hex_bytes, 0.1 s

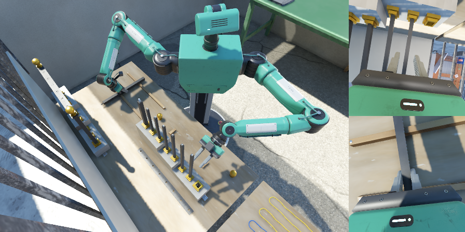R -387 1097 946, 38 87 32, 65 0 -76, 20. L 81 920 342, -66 50 -56, 65 0 -76, 36. Base. Camera 1121, -3 84 55, 100 3 0

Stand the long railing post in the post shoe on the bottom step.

82D8017BB800800800FFF80B8307BA7F881D7B9ACB800800800
